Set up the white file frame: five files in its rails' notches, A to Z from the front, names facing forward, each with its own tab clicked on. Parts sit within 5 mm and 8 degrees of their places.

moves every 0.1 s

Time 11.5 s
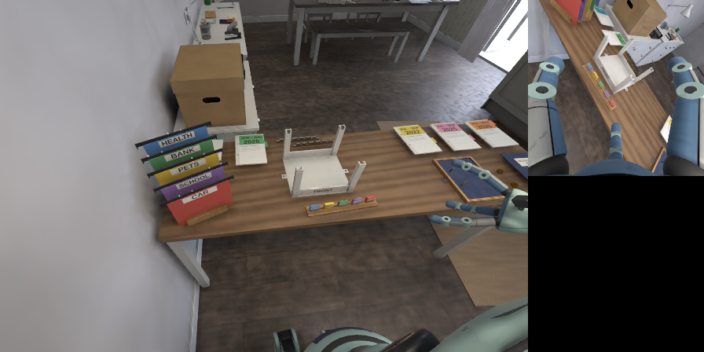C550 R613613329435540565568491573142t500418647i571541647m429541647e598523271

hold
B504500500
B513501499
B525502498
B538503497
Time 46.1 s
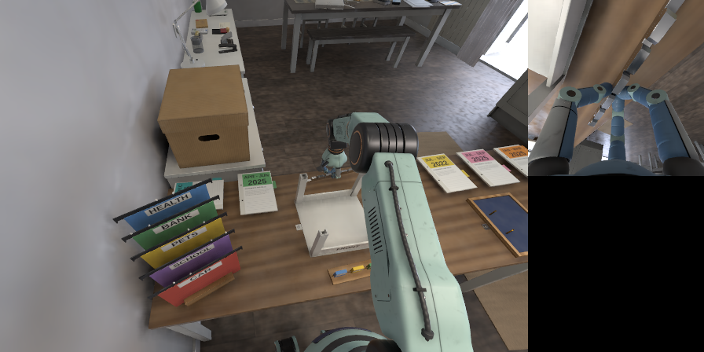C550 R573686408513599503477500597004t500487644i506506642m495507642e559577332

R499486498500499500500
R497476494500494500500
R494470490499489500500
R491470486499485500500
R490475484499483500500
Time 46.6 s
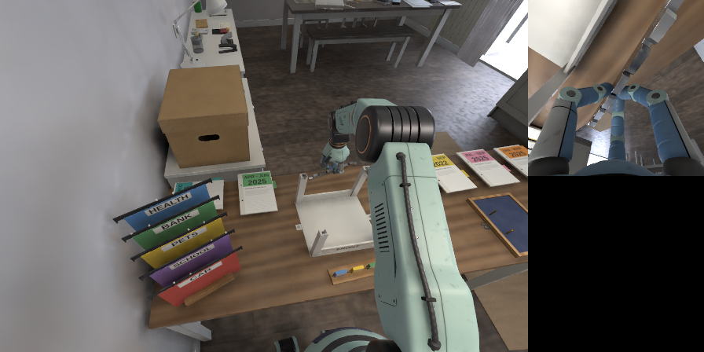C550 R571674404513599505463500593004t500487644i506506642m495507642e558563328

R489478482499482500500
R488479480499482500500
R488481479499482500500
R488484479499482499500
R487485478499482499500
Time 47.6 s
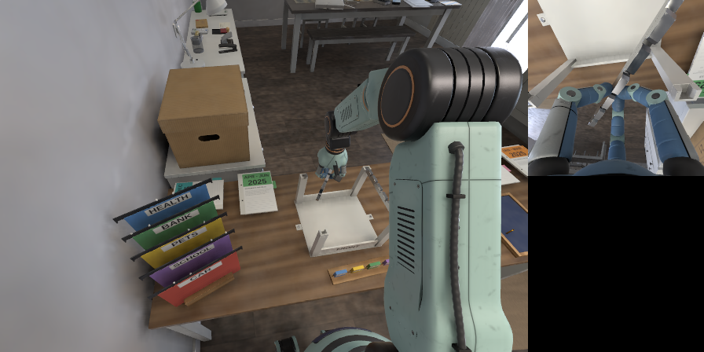C550 R557656380508599511412502548004t500487644i506506642m495507642e552534309

R485489476500482500500
R485490476499482500500
R486490475499482499500
R486490476499483499500
R485491476499482500500
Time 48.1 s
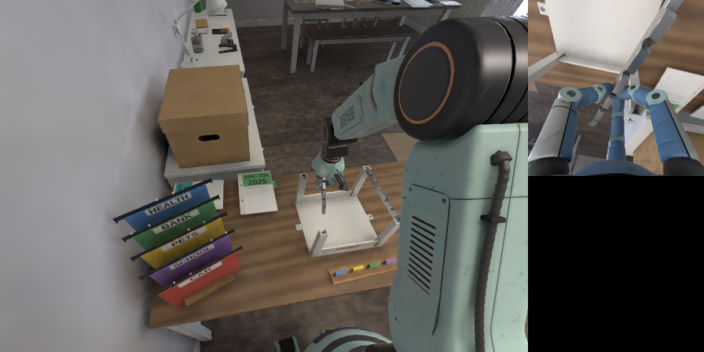C550 R549650367505599514401503515004t500487644i506506642m495507642e549525298

R485492475499482500500
R484492472500484500500
R483494471500487500500
R486499478500492500500
R492503487499497500500
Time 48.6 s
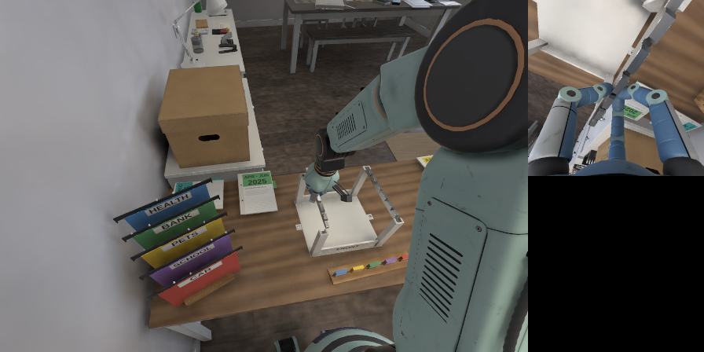C550 R541647353502599515401503489004t500487644i506506642m495507642e547518288

R496503494
hold
hold
hold
R501504501498500501500
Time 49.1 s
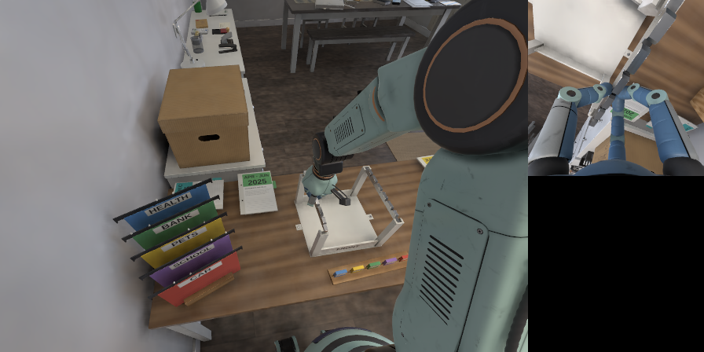C550 R540648351501599514401503488004t500487644i506506642m495507642e546518288

R501508502497500501500
R500509502497500501500
R500509501
R500508500
R500507501502500500500
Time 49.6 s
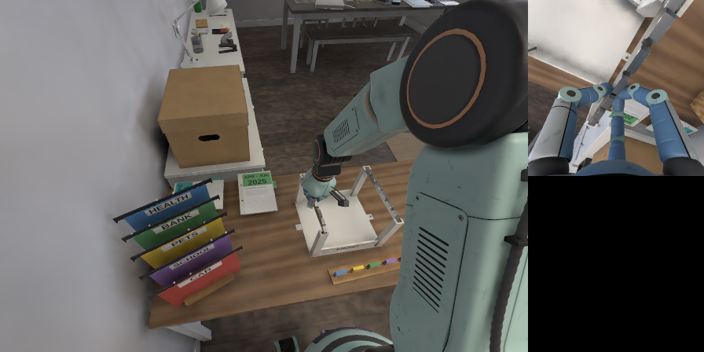C550 R540653352500599510401501488004t500487644i506506642m495507642e546521292

R499507501503500500500
R500507499502500501500m522483479
hold
R500501500501500500500
hold
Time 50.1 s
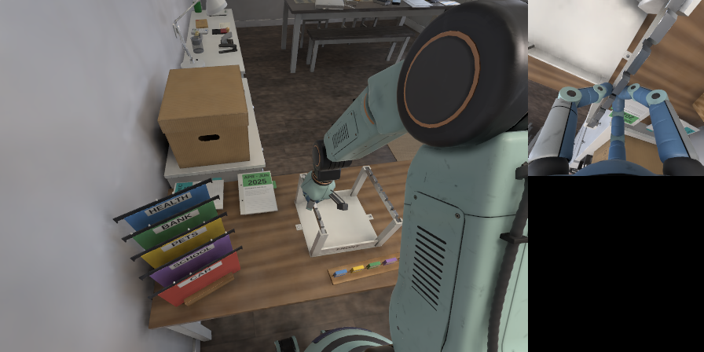C550 R539655352500599514401501488004t500487644i506507642m495507642e546521293

hold
Rt500519489i482487485m517487485
Rt500507497i493495496m506495496
Rt500499500i501500500m499500500
Rt500497500i503501500m498501500
Rt500497500i503501500m498501500
hold
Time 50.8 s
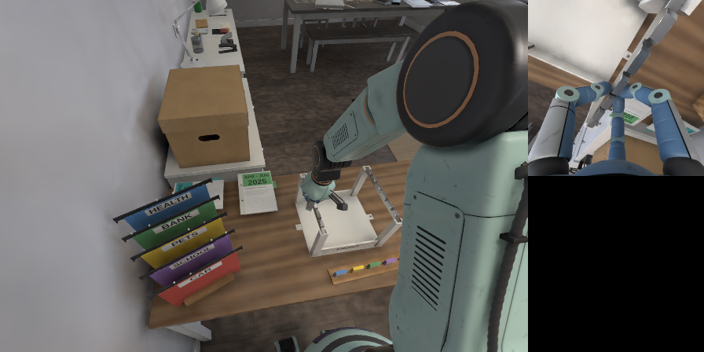C550 R539655352500599514401501488010t500483645i508508643m493508642e546521293

hold
Rt500501500m499500500
hold
R500494500
R496486499t500496500i505502501m495502501
R485479497499501500500t500494501i508503503m491503503
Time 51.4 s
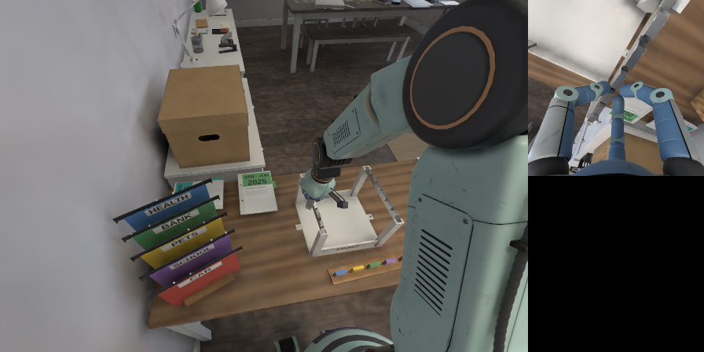C550 R538651352500599513401501488015t500481645i511509643m490510643e546520291

R472475495499503500500t500494501i509503503m490503503
R461475494498508500500t500496501i507502502m492502503
R454476494496513500500m495501502
R452478493495516501500i503501501m497501501
R452480493494518501500
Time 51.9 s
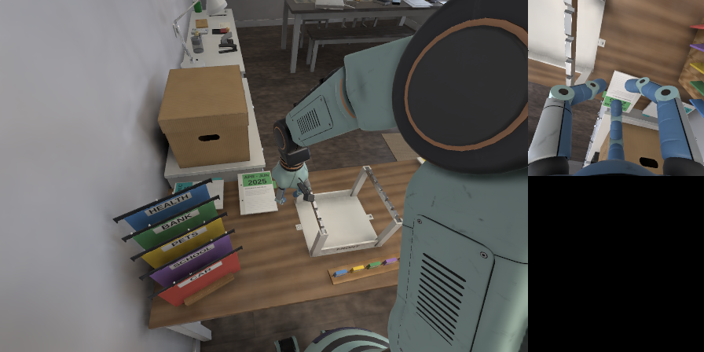C550 R515638348502600507400501509031t500476646i520512646m480512646e540516284

R452481493494518502500
R451481493495518502500m499500500
R451481493495518502500
R451481492495518503500i501500500
R451482492495518503500
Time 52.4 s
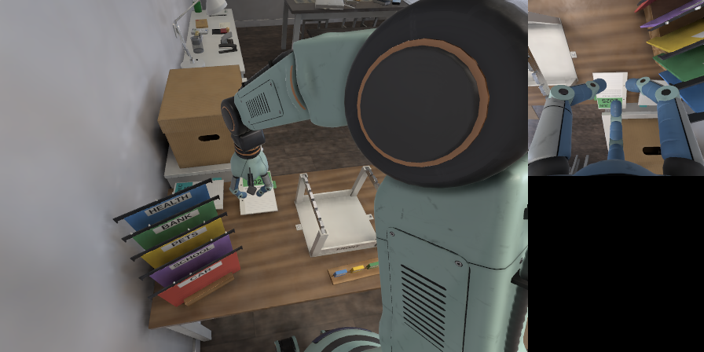C550 R488627343500600497409501543032t500476646i521512646m479512646e532518284

R452482493495518504500
R452482493495517504500
R451482493496517504500
R451484492496518505500
R451485492496518505500
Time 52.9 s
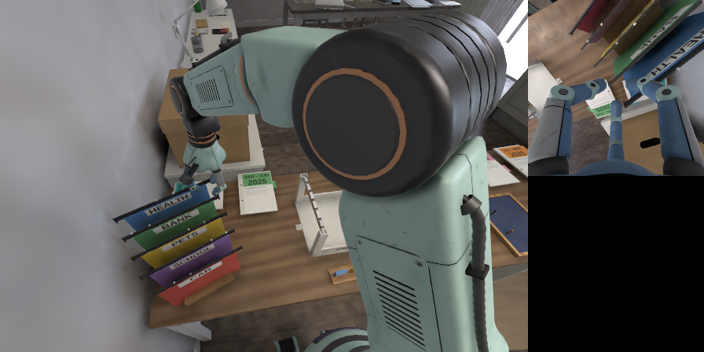C550 R461617339491599491429500570032t500476646i521512646m479512646e523522285

R450486492496517505500
R450489492497516505500
R452496493498513504500
R458503494499509503500
R472509496499505502500
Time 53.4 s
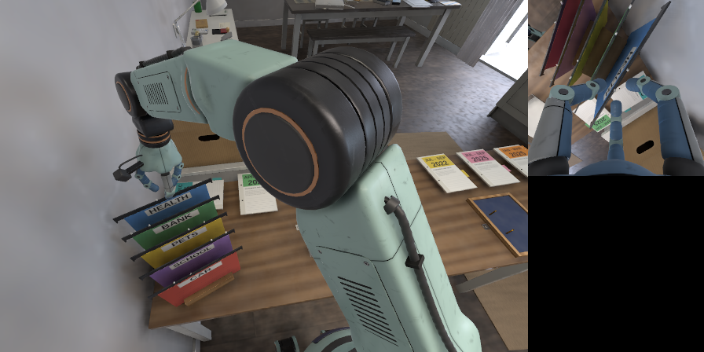C550 R436615335483598489447500585032t500476646i521512646m479512646e512528287

R488511498
R497507499
hold
R500501500
hold
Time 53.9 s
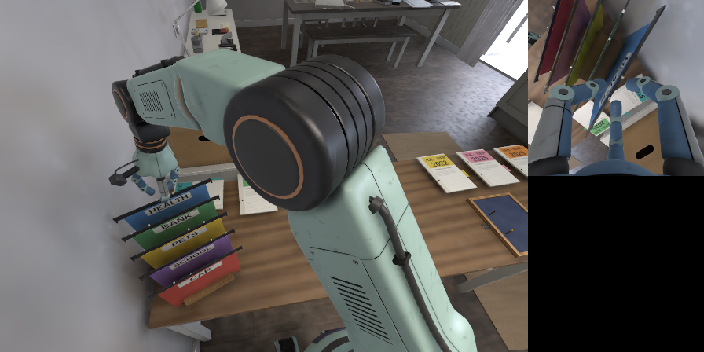C550 R434618334482598489448500585032t500476646i521512646m479512646e509530288

hold
hold
R499504503
R499510505
R499517505
R499521503
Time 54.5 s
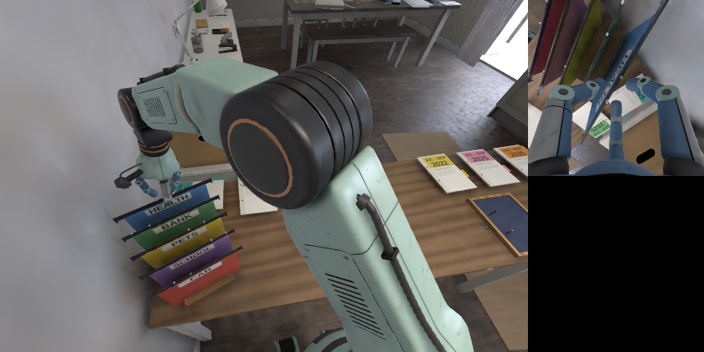C550 R434623336482598489448500585032t500476646i521512646m479512646e508532289

R499520502
R500515501
R501507500
hold
R500500500
Rt500504500i496498500m504497500
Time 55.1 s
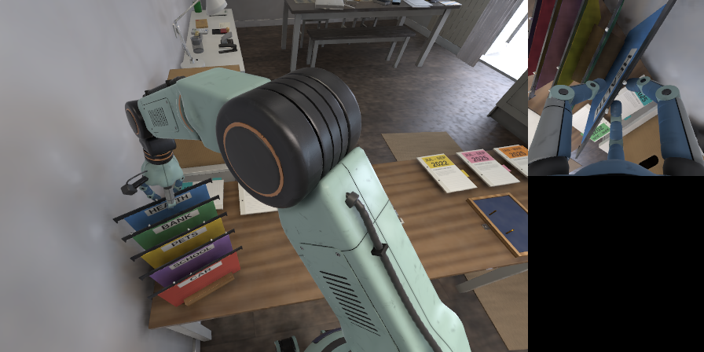C550 R434628336482598489448500585032t500476646i521512646m479512646e507534291

hold
Rt500504500i496498500
Rt500504500i496498500m504498500
Rt500504500i496498500m504498500
Rt500504500i496498500m504498500
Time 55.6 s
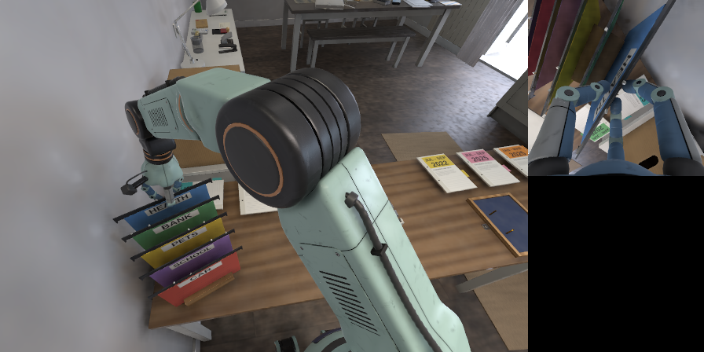C550 R434628336482598489448500585020t500483646i516509647m484509647e507534291

Rt500504500i496497500m504498500
Rt500504500i496497500m504498500
Rt500504500i496497500m504497500
Rt500504500i495498500m504497500
Rt500499500i495497500m505497500
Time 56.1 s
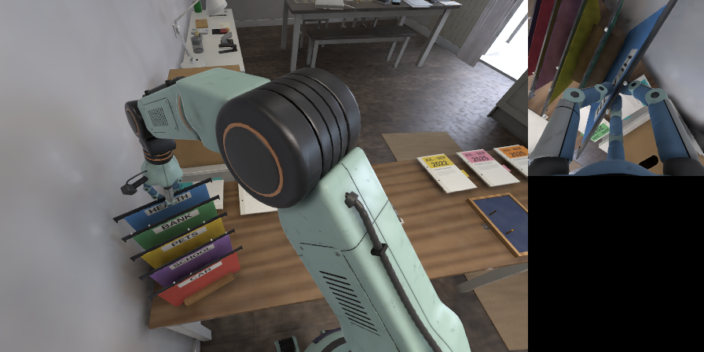C550 R434628336482598489448500585009t500487647i511506647m490506647e507534291

Rt500499500i495497500m500500499
Ri494496499
Rt500508497i492495495m508495495
Rt500519490i480488484m522487486
Rt500528482i471482471m532482473
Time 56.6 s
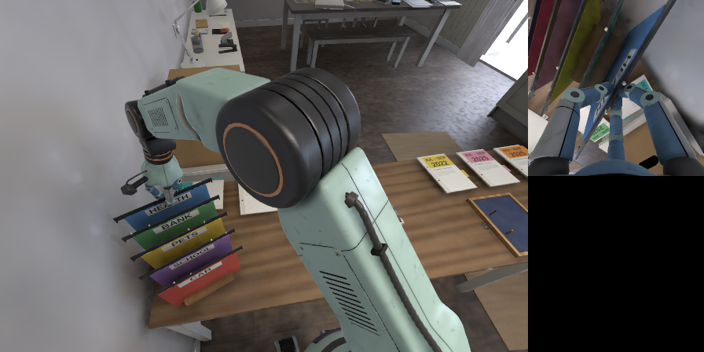C550 R434628336482598489448500585001t500488647i505504646m494504645e507534291

R500499500t500528481i469481469m532481471
R500494500
R500489500
R500481500
R500475500
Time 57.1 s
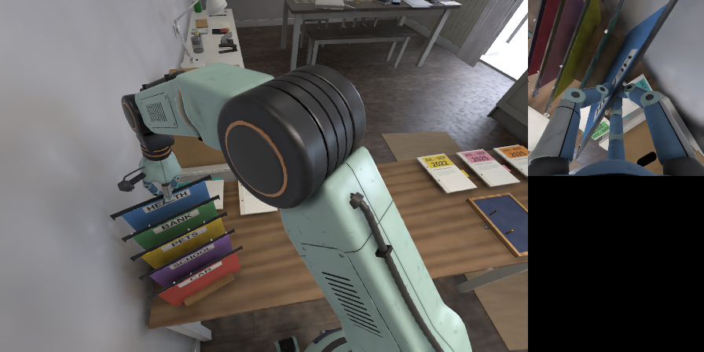C550 R434624336482598489448500585000t500489646i505504646m495504645e508533290

R500478500500501500500
R500486500
R500493500500500500500
hold
hold
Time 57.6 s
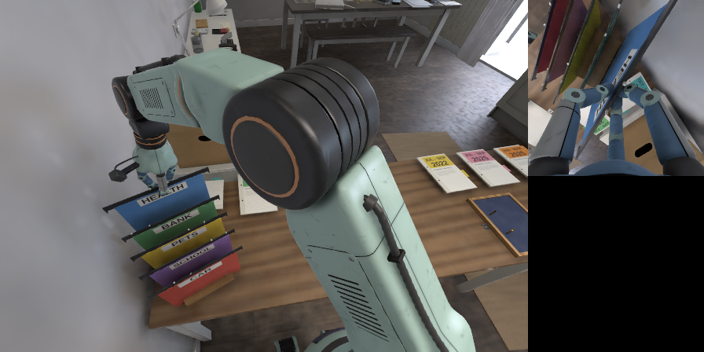C550 R434617336482598489448500586000t500489646i505504646m495504645e509531288

hold
R500493500
R501485500
R503473500
R506462500500501500500
